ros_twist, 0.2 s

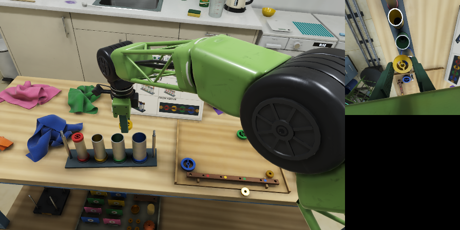R 1000 199 193, -1 0 -100, 89 -46 -1, 43. Base. Camera 475 374 760, 60 -41 -68, -50 -86 8

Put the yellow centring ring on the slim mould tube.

twist: {linear: {x: 0.121, y: 0.197, z: -0.005}, angular: {x: 0.02, y: -0.02, z: 0.07}}
gripper: {position: 0.032}
cmd_vel: {linear: {x: 0.000, y: 0.000}, angular: {z: 0.00}}
